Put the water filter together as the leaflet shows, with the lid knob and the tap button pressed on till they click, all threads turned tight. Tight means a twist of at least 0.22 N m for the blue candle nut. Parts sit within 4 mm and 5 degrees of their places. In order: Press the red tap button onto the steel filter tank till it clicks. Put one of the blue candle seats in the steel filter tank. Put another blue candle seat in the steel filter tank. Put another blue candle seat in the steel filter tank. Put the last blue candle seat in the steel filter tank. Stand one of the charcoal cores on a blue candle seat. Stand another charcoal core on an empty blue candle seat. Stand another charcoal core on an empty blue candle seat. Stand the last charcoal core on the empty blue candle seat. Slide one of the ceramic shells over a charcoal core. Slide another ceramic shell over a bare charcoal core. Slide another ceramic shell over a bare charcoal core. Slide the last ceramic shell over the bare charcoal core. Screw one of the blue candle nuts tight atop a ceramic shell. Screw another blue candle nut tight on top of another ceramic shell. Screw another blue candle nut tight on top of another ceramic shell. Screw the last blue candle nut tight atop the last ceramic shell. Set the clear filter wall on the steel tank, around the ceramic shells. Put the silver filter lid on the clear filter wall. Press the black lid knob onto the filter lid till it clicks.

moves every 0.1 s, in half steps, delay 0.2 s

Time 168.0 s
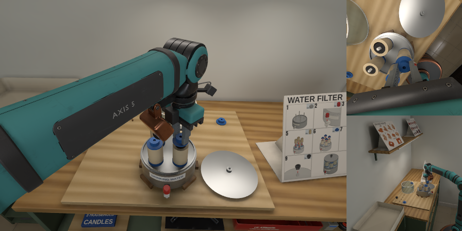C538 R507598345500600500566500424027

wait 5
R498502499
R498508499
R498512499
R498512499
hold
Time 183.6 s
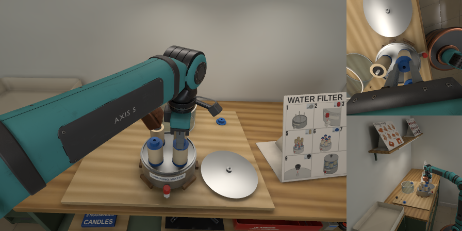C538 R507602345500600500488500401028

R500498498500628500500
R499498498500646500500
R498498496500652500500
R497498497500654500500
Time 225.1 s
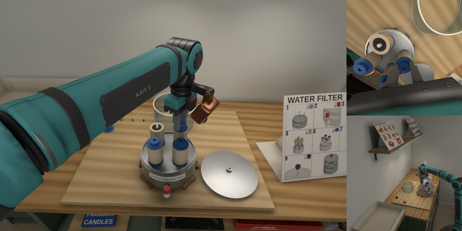C538 R508602365500600500565500576027

hold
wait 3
R499498496500504500514
hold
hold
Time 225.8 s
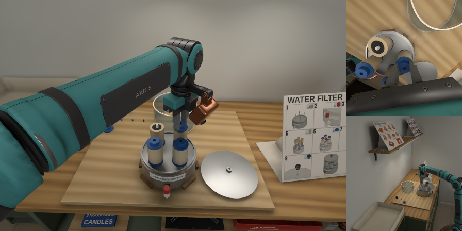C538 R508602365500600500567500574027

hold
R499480499
R499448499
R494412500500496500500
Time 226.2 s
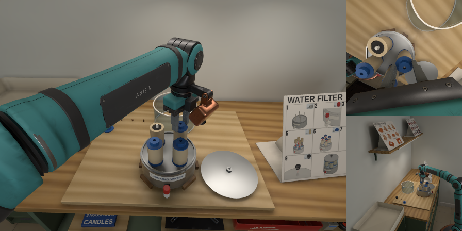C538 R508602364500600500568500573041

R490382501500492500500
R466386513500472500500
R429418532500442500500
R394456551500414500500
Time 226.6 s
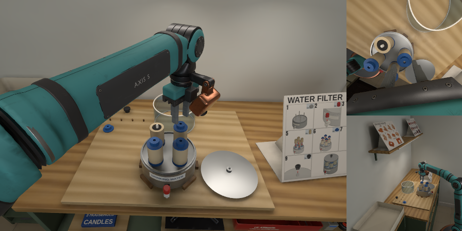C538 R507589365500600500567500575041

R372484562500398500500
R364498564500390500500
R362508566500388500500
R365524565500390502500
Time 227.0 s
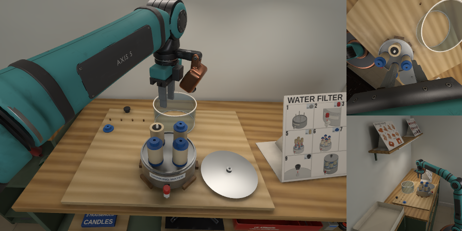C538 R492582373500600500529500596041

R370544562500394502500
R376564560500398502500
R380576556502402500500
R383584554502406501500
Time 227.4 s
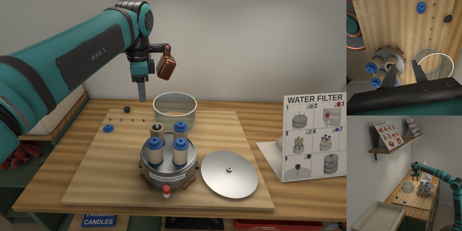C538 R471586383500600499471501596041

R384588553502408501500
R385590553502408501500
R386590555501408501500
R387590555501408502500
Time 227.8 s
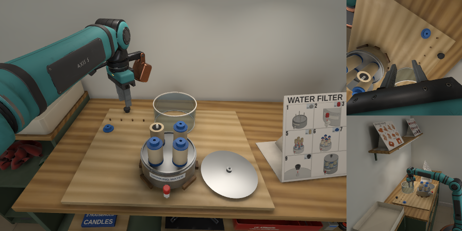C538 R453599392500600499427501569041

R387590553501408502500
R401596547501418502500
R425608533500438500500
R453610520500462500500
